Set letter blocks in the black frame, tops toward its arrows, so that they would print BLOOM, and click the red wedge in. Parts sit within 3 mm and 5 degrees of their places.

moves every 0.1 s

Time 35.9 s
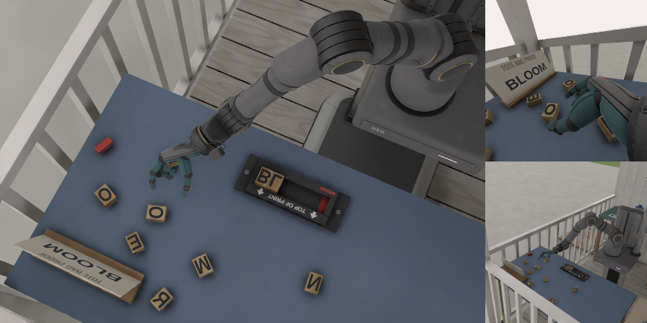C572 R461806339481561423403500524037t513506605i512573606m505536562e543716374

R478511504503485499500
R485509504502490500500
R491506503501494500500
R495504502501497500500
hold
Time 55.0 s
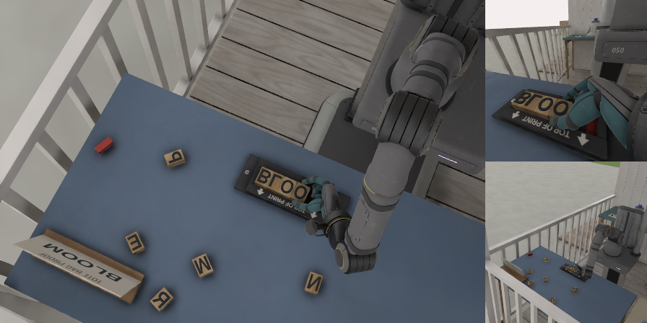C572 R534814338434568532544501590026t514512605i513563605m506538552e568719339

Rt500498500i500503500
Ri500502500
hold
R499499500t500495500i500506500m500499504
R499497500t499495500i500507500m500499505
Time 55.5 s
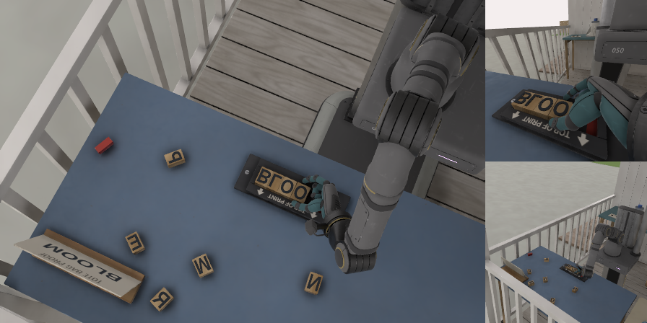C572 R534814338434568532544501590030t514510605i513567606m506538553e568719339

R500492500
R500487500m500500505
R496483497500498500500m500500505
R488482491501493500500
R476483483501486501500m500500503
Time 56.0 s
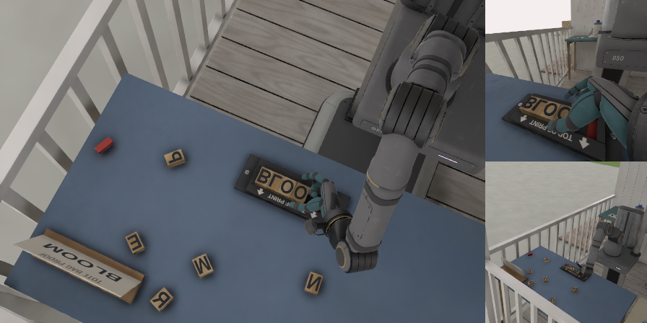C572 R532808336433568529540501591037t513505605i513572605m506537561e569715341

R464484474501478502500
R453486466501472502500
R446490459501467502500
R441497456501464503500
R439504455500462503500
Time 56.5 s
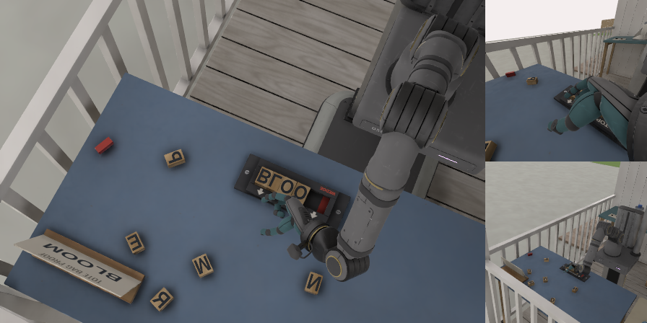C572 R511803321425566500500500600037t513505605i513572605m506537563e569715341

R442510457500464503500
R449514463500468502500
R460515471500475502500
R472514480499482501500
R482512487499488501500
